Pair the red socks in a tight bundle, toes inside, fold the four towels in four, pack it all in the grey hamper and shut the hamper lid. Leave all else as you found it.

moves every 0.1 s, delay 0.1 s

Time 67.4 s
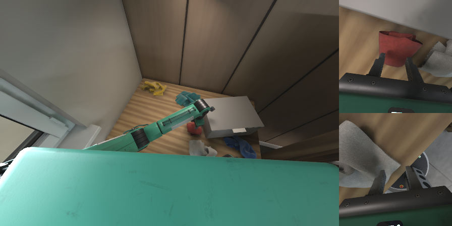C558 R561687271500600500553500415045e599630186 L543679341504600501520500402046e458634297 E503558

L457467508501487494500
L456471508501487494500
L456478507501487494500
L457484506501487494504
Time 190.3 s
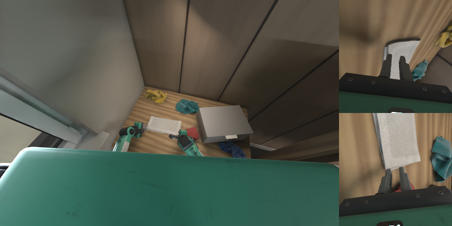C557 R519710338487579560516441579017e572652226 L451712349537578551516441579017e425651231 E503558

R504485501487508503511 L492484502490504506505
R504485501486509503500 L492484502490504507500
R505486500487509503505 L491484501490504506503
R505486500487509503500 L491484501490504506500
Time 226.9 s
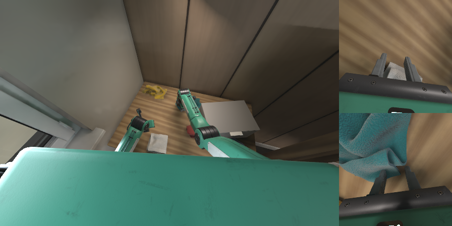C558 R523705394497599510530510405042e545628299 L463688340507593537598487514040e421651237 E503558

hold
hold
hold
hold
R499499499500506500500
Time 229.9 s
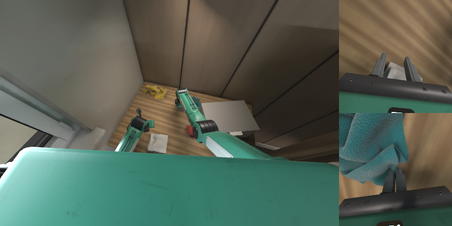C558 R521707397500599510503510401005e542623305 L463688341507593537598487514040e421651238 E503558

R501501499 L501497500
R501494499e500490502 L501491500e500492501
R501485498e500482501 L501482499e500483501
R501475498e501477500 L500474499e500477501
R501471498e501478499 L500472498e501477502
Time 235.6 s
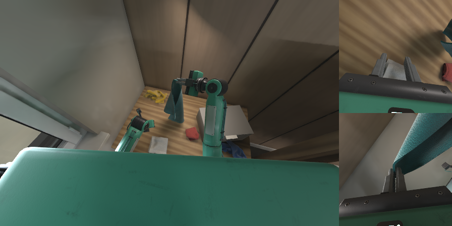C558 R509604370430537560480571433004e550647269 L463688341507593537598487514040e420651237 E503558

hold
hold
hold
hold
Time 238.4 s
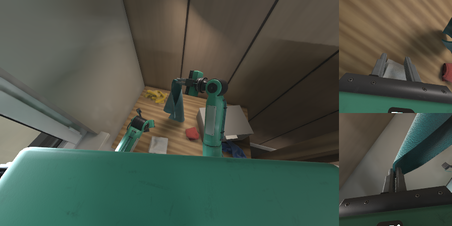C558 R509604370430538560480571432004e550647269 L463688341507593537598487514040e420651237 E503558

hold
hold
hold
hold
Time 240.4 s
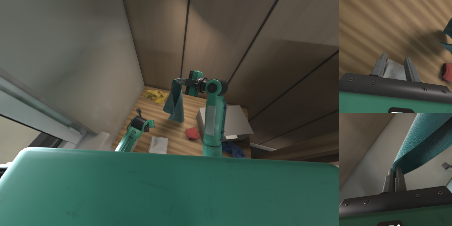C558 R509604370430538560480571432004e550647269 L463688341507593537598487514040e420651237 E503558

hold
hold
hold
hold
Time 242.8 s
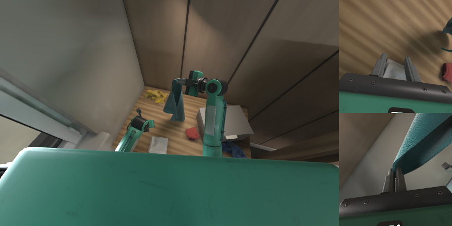C558 R509604370430538560480571432004e550647269 L463688341507593537598487514040e420651237 E503558

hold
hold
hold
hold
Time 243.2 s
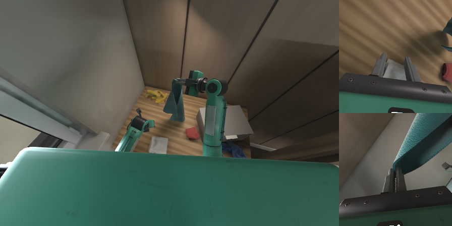C558 R509604370430538560480571432004e550647269 L463688341507593537598487514040e420651237 E503558

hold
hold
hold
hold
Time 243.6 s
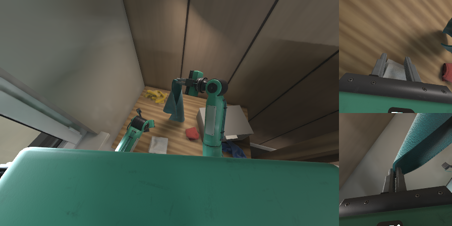C558 R509604370430538560480571432004e550647269 L463688341507593537598487514040e420651237 E503558

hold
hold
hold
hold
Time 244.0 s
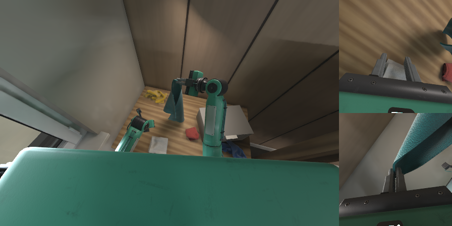C558 R509604370430538560480571432004e550647269 L463688341507593537598487514040e420651237 E503558

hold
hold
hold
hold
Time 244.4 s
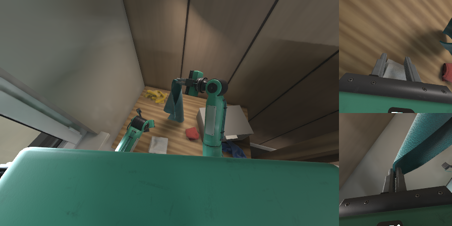C558 R509604370430538560480571432004e550647269 L463688341507593537598487514040e420651237 E503558

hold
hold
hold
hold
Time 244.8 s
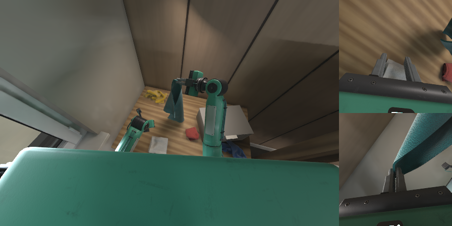C558 R509604370430538560480571432004e550647269 L463688341507593537598487514040e420651237 E503558

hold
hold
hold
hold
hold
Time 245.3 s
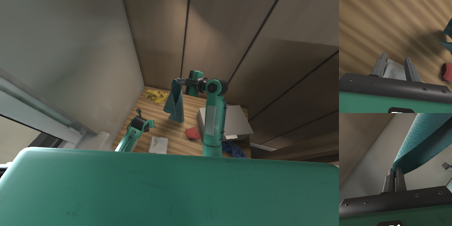C558 R509604370430538560480571432004e550647269 L463688341507593537598487514040e420651237 E503558

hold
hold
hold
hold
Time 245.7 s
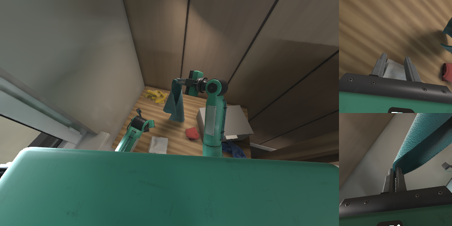C558 R509604370430538560480571432004e550647269 L463688341507593537598487514040e420651237 E503558

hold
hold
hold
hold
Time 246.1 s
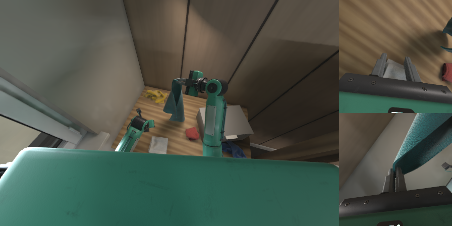C558 R509604370430538560480571432004e550647269 L463688341507593537598487514040e420651237 E503558

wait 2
R500499500500503500500 L505494498505503499500
R500499501500506500500 L510488497509506499503
R499499501500508500500e496501496 L511485496511507500500
R500499501500508500500 L511485497511507500500
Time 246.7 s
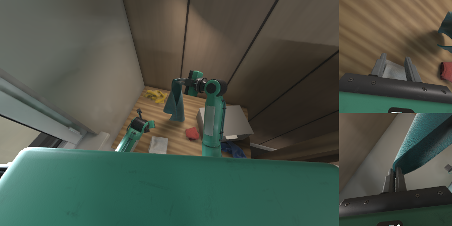C558 R509604371432538563477571433004e549647268 L465686340509590542599486510043e419651235 E503558

R500499501501508500500e498501496 L511486497511507499500
R500499501501507500500 L511487498510507499500
R501499501e506500499 L507491498507505499500
R500498500500502500500e518500504
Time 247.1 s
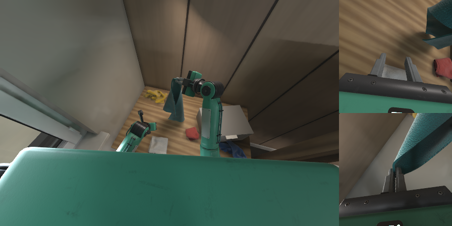C558 R509604372439538570470571436004e548647266 L469680340514583554599485497043e416650231 E503558

Re527501506
R501500499500501500500e522501505 L503498499502501500503
R501499500500504500500e507501500 L507492499506503500500
R500499500500506500500 L509487498509506500500
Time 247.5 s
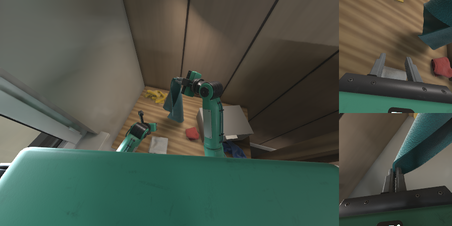C558 R509604372441538571469571437004e556648267 L470679340516581557599484494046e415649230 E503558

R499498500500507500500 L510485498511507499500
R499499501501508500500 L511485499512507499500
R500499502501508500500 L512486500511507499500
R500499502500508500500 L513486502511508500500
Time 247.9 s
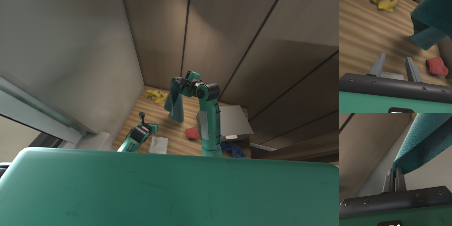C558 R509604373448538577463571440004e553648266 L475674340522572566598485483046e412648227 E503558

R501499502500508500500e492500498 L513485502511508500500
R500499502500508500500e497500499 L512485502512507499500
R500499501500508500500e500500500 L512485502512507499500
R500498501500508500500e498500501 L513486502511507499500
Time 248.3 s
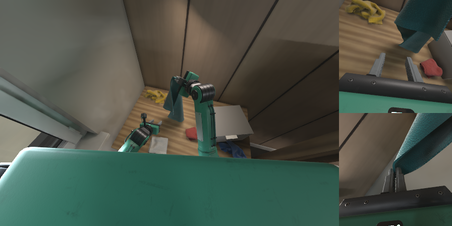C558 R509604375457538582457571445004e549648264 L479668341530561574595488471046e409647226 E503558

R501499501501508500500e498500501 L513486503511507499500
R500499502501508500500e498499501 L512486504511507499500
R500499502500508500500e498499501 L512485504511508499500
R500499502500507500500e497498502 L513485504511508499500
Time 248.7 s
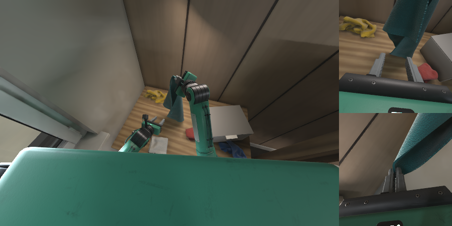C558 R508604376467538587451571450004e548648264 L484662343538548579591493460046e406646227 E503558

R500499501500507500500e497499502 L513486504511507499500
R500499501500507500500e498499502 L511487504510506500500
L507492502
L503497500502501500500
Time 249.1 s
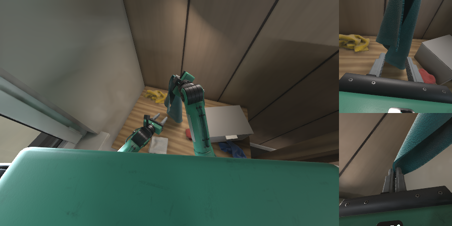C558 R508604377476538589446571455004e547647265 L489657345547536581587499450046e403646230 E503558

hold
hold
hold
hold
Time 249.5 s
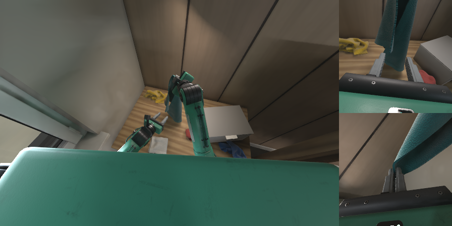C558 R508604377477538590446571456004e547647265 L490657345547534581586500449046e403646231 E503558

hold
hold
hold
hold
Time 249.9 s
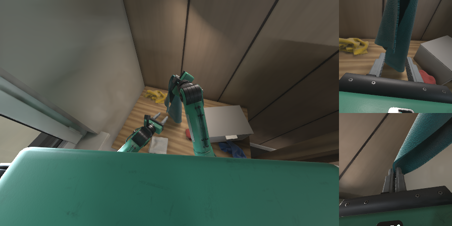C558 R508604377477538590446571456004e547647265 L490657345547534581586500450046e403646231 E503558

hold
hold
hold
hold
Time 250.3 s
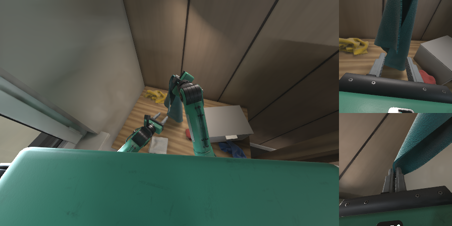C558 R508604377477538590446571456004e547647265 L490657345547534581586500450046e403646231 E503558

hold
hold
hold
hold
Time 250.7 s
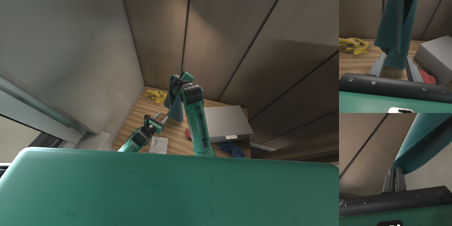C558 R508604377477538590446571456004e547647265 L490657345547534581586500450046e403646231 E503558

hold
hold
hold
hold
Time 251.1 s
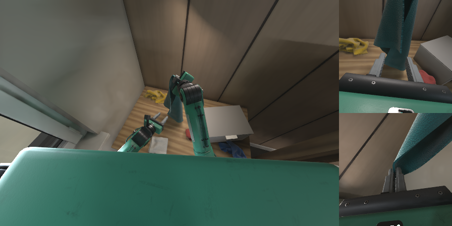C558 R508604377477538590446571456004e547647265 L490657345547534581586500450046e403646231 E503558

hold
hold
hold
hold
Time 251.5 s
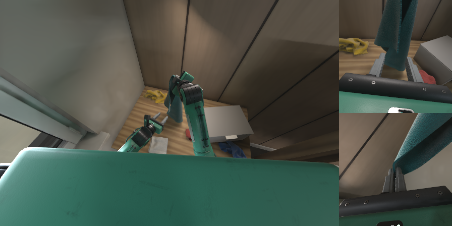C558 R508604377477538590446571456004e547647265 L490657345547534581586500450046e403646231 E503558

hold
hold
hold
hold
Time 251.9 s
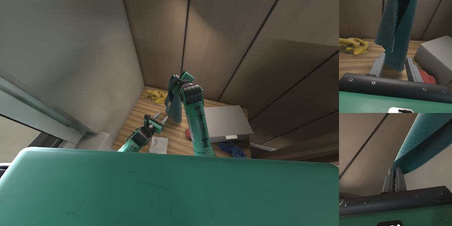C558 R508604377477538590446571456004e547647265 L490657345547534581586500450046e403646231 E503558

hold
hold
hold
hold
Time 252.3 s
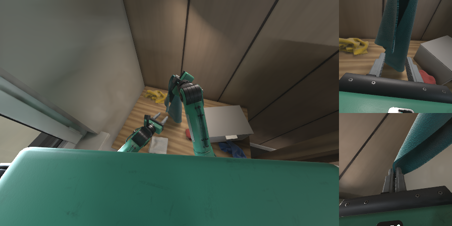C558 R508604377477538590446571456004e547647265 L490657345547534581586500450046e403646231 E503558

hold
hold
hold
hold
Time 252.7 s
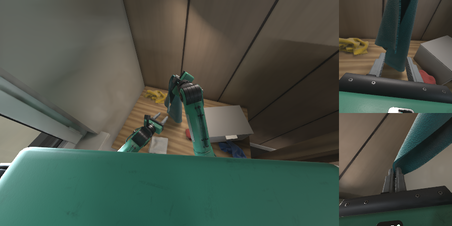C558 R508604377477538590446571456004e547647265 L490657345547534581586500450046e403646231 E503558

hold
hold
L505501507500500500496
L509503515500500500493
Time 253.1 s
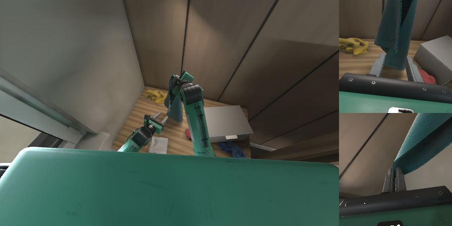C558 R508604377477538590446571456004e547647265 L490657345547534581586500450046e403646231 E503558

L511504519
R501499499 L510505518500500500497
L510504516
L509504514500500500496
